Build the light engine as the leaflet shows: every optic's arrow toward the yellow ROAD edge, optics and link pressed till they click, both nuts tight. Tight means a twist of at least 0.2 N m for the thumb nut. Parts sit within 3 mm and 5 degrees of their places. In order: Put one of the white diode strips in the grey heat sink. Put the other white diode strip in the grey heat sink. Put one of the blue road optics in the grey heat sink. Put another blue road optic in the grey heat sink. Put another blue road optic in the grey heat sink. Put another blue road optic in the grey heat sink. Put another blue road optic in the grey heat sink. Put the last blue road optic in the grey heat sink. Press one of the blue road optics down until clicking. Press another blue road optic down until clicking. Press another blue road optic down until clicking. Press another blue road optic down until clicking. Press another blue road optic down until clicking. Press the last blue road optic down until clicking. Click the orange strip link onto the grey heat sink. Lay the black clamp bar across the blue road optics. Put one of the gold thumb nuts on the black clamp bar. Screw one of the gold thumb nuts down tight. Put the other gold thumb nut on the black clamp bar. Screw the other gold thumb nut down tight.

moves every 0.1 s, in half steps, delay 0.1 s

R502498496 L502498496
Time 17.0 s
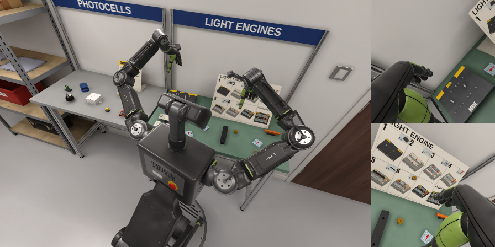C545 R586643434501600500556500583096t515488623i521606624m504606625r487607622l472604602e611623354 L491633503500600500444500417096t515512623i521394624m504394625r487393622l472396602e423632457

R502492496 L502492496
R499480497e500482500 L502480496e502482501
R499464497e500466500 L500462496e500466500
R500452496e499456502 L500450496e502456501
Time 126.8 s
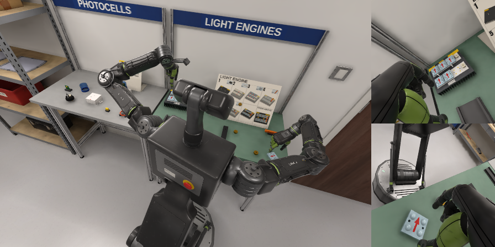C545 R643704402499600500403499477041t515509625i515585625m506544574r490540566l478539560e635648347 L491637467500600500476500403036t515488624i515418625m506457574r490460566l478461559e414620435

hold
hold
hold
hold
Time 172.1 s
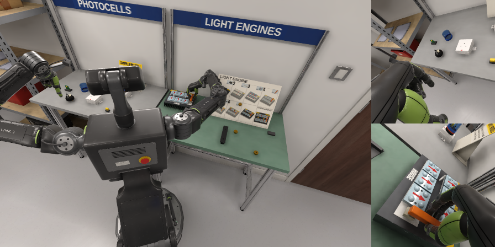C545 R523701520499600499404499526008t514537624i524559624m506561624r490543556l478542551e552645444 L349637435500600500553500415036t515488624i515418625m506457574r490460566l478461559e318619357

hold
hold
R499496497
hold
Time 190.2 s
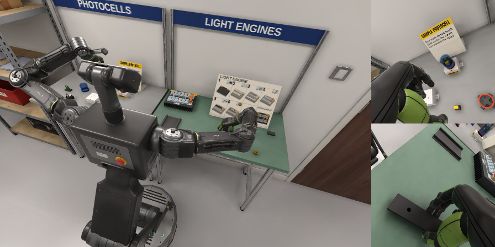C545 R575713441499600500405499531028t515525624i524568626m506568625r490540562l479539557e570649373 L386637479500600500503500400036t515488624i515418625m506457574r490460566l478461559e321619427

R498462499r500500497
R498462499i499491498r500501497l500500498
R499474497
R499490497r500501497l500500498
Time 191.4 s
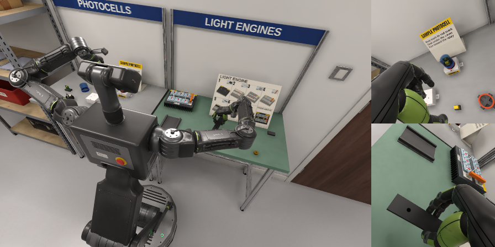C545 R563700456499600500415499553028t515525624i524568625m507568625r490542556l478541551e570645373 L386636479500600500503500400036t515488624i515418625m506457574r490460566l478461559e321619427

R420480585502546501500
R420478585502546501500
R422478586502544501500e483480556
R422480586500544500500
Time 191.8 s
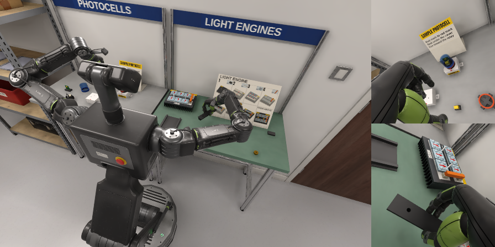C545 R546697475499600500438499579028t515525624i524568625m507568625r490542556l478541551e568643382 L386637479500600500503500400036t515488624i515418625m506457574r490460566l478461559e321619427

R423480584501546498500
R422480586503546499500
R422480586502544501500
R422482586502544501500e438472589
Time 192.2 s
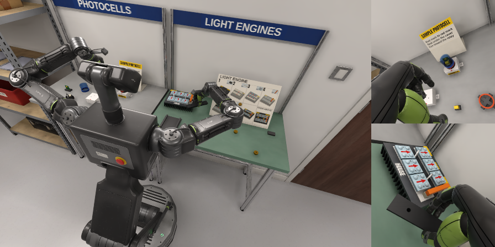C545 R527693496498600500472499596028t515525624i524568625m507568625r490542556l478541551e558637402 L386637479500600500503500400036t515488624i515418625m506457574r490460566l478461559e321619427

R422488586501546498500e425474590
R422494586501546498500e409478591
R424498585501546498500
R428496582503544499500
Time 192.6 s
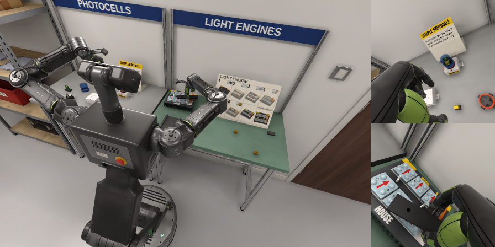C545 R509692515499600500506500600028t515525624i524568625m507568625r490542556l478541551e539632421 L386637479500600500503500400036t515488624i515418625m506457574r490460566l478461559e321619427

R439500565503538499500
R456504547503528499500
R480504522501514498500
hold
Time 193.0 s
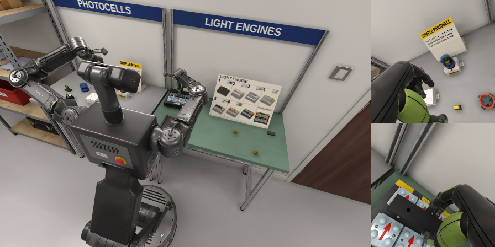C545 R499692526499600501526499597028t515525624i524568625m507568625r490542556l478541551e524634430 L386637479500600500503500400036t515488624i515418625m506457574r490460566l478461559e321619427

hold
R503496497
hold
R501498498
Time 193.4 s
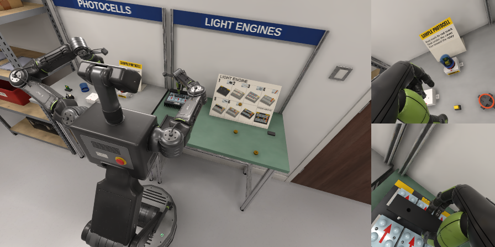C545 R500693527499600501526499597028t515525624i524568625m507568625r490542556l478541551e522635431 L386637479500600500503500400036t515488624i515418625m506457574r490460566l478461559e321619428

R501506498502502501500
R502514496503504499500
R504514495
R502508496
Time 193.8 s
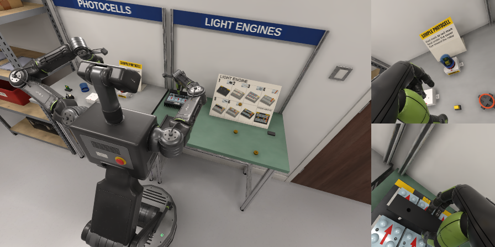C545 R500695527500600502528498596028t515525624i524568625m507568625r490542556l478541551e522636431 L386637479500600500503500400036t515488624i515418625m506457574r490460566l478461559e321619427

R502506496t503518495m499493498r500501500
R501508498
R502510496
R500508496
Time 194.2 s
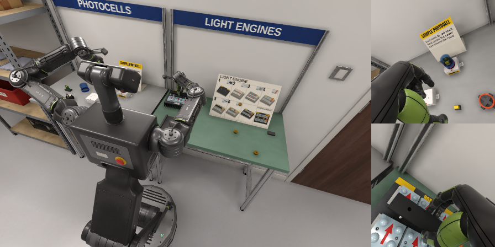C545 R500697527500600502528498596028t516525624i524568626m506569625r490543556l478541551e522637431 L386637479500600500503500400036t515488624i515418625m506457574r490460566l478461559e321619427

R499504497
R499502497
hold
hold
R499490497
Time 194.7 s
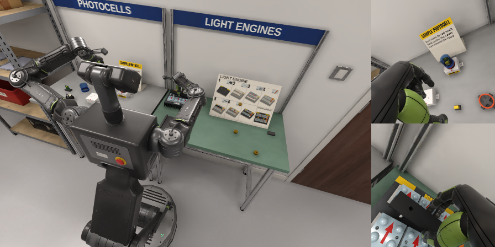C545 R500698527500600502528498596028t515525624i524568626m506569625r490543556l478541551e522637431 L386637479500600500503500400036t515488624i515418625m506457574r490460566l478461559e321619427

R499480497
R499474497
R502476496
R502484496
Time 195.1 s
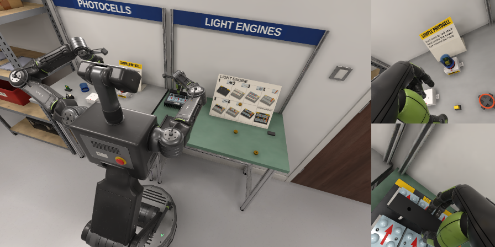C545 R499694527500600502528498596028t516525624i524568626m506569625r490543556l478541551e522635431 L386637479500600500503500400036t515488624i515418625m506457574r490460566l478461559e321619427

R502492496
hold
hold
Rt501517495i499489497m500492497
hold
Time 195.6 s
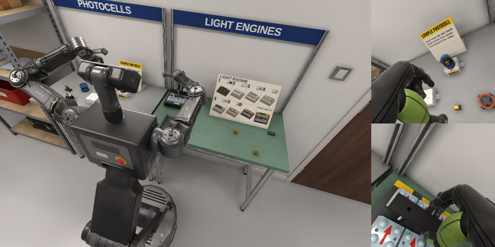C545 R499693527500600502528498596028t516525624i524568626m506569625r490543556l478541551e522635431 L386637479500600500503500400036t515488624i515418625m506457574r490460566l478461559e321619427

R504496495
hold
R504498495
R502498496
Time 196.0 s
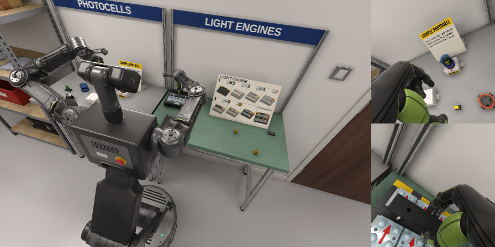C545 R500693526500600502528498596028t515525624i525568625m506568625r490543556l478541551e522635431 L386637479500600500503500400036t515488624i515418625m506457574r490460566l478461559e321619427

hold
hold
R499502497498498499500
R497508497e490500504
R500508496
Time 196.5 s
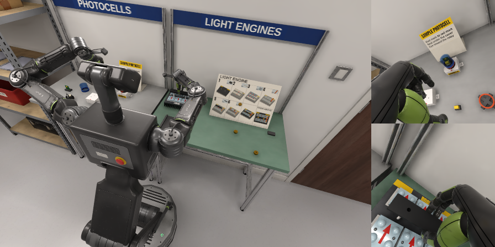C545 R500694526500600502527498596028t515525624i525568625m506568625r490543556l478541551e522635431 L386637479500600500503500400036t515488624i515418625m506457574r490460566l478461559e321619427

R502506496
hold
hold
hold
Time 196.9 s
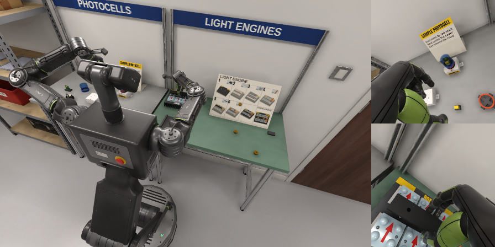C545 R500696526500600501527499596028t515525624i525568625m506568625r490543556l478541551e522636431 L386637479500600500503500400036t515488624i515418625m506457574r490460566l478461559e321619427

hold
R502498496
R502502496
R502506496
R502508496
R502508496
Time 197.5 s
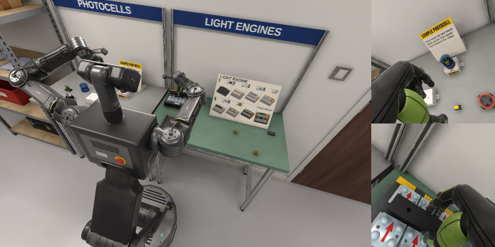C545 R500697526500600501527499596028t515525624i525568625m506568625r490543556l478541551e522636431 L386637479500600500503500400036t515488624i515418625m506457574r490460566l478461559e321618427

hold
hold
hold
R501504498
